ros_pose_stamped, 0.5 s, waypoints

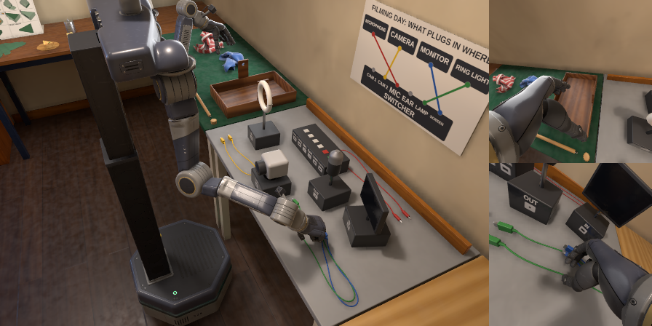R 387 -517 36, 2 11 -99, 99 -15 0, 23, tips 15 28 125, 23 66 126, 6 66 126, -10 40 66, -22 39 60. L 441 330 361, 24 -34 -91, -82 -57 0, 96, tips 15 12 123, 21 -106 124, 4 -106 125, -13 -107 122, -28 -104 102. Base. Camera -93 -1088 1011, 30 68 -67, 91 -41 -1
right_pose: {position: {x: 0.3866, y: -0.5169, z: 0.0357}, orientation: {x: -0.757, y: -0.651, z: -0.042, w: 0.036}}
right_gripper: {position: 0.0229}
right_thumb: {thumb_x: 0.0150, thumb_y: 0.0280, thumb_z: 0.1245}
right_index: {index_x: 0.0235, index_y: 0.0656, index_z: 0.1255}
right_middle: {middle_x: 0.0064, middle_y: 0.0664, middle_z: 0.1259}
right_ring: {ring_x: -0.0101, ring_y: 0.0403, ring_z: 0.0665}
right_little: {little_x: -0.0216, little_y: 0.0391, little_z: 0.0601}
left_pose: {position: {x: 0.4407, y: 0.3300, z: 0.3609}, orientation: {x: 0.865, y: -0.452, z: 0.192, w: 0.099}}
left_gripper: {position: 0.0960}
left_thumb: {thumb_x: 0.0150, thumb_y: 0.0120, thumb_z: 0.1231}
left_index: {index_x: 0.0211, index_y: -0.1057, index_z: 0.1242}
left_middle: {middle_x: 0.0040, middle_y: -0.1062, middle_z: 0.1253}
left_ring: {ring_x: -0.0125, ring_y: -0.1069, ring_z: 0.1215}
left_little: {little_x: -0.0281, little_y: -0.1044, little_z: 0.1022}
base: {forward: 0.0000, left: 0.0000, turn_left: 0.000}

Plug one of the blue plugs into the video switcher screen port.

right_pose: {position: {x: 0.4212, y: -0.5288, z: 0.0411}, orientation: {x: -0.760, y: -0.648, z: -0.039, w: 0.032}}
right_gripper: {position: 0.0284}
right_thumb: {thumb_x: 0.0150, thumb_y: 0.0249, thumb_z: 0.1245}
right_index: {index_x: 0.0235, index_y: 0.0687, index_z: 0.1256}
right_middle: {middle_x: 0.0064, middle_y: 0.0689, middle_z: 0.1253}
right_ring: {ring_x: -0.0098, ring_y: 0.0406, ring_z: 0.0660}
right_little: {little_x: -0.0214, little_y: 0.0392, little_z: 0.0598}
left_pose: {position: {x: 0.4405, y: 0.3303, z: 0.3608}, orientation: {x: 0.865, y: -0.452, z: 0.192, w: 0.099}}
base: {forward: 0.0001, left: 0.0001, turn_left: 0.000}
